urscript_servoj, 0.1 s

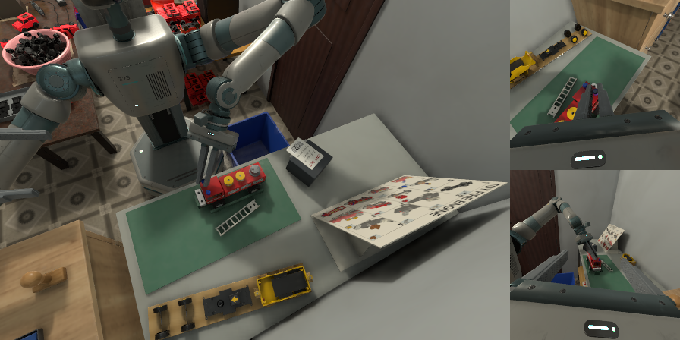R joints 48 54 11 120 -57 75 -8, 464 -269 1094, 30 94 -13, 95 -31 -3, 128. L joints 136 36 -121 124 -90 35 45, 578 39 925, 46 -50 -74, -74 -68 0, 13. Torso joints 447. Base. Camera 866 8 1556, -36 27 -90, 46 88 8
servoj([0.8324, 0.9503, 0.1852, 2.0896, -0.9880, 1.3173, -0.1395]) # right
rq_move(0) # right
servoj([2.3660, 0.6335, -2.1071, 2.1728, -1.5792, 0.6192, 0.7908]) # left
rq_move(229) # left
set_torso([0.447])
set_base([0.000, 0.000, 0.0000])

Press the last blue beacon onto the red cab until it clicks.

servoj([2.3549, 0.6323, -2.1121, 2.1796, -1.6088, 0.6139, 0.8112]) # left
rq_move(255) # left
